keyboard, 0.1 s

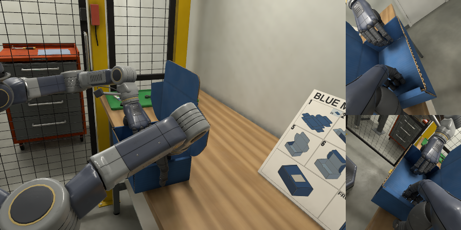R -16 431 563, 0 100 0, -43 0 91, 42, tips 15 18 124, 21 75 126, 4 75 125, -12 76 122, -27 78 109. L -115 451 764, -5 99 9, -57 -10 82, 79, tips 14 9 124, 20 -82 124, 4 -87 124, -12 -81 122, -27 -83 109. Base. Camera 1321, 2 40 91, 100 -6 0

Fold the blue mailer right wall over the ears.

-
